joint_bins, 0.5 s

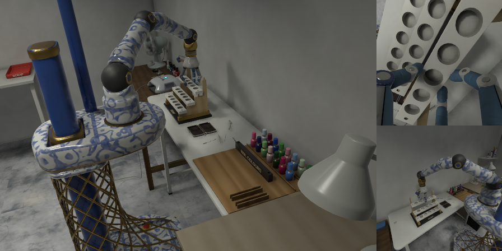R joints -56 59 -26 66 26 63 28, 486 400 158, -5 0 -100, 100 0 -5, 39, tips 0 -36 146, 17 16 143, -17 16 143. Torso joints 581. Base. Camera -36 -1220 778, 25 85 -46, 94 -32 -9

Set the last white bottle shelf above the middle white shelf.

126 133 124 128 134 125 125 44 128 128 128 128 128 128 128 128 128 128 128 128 128
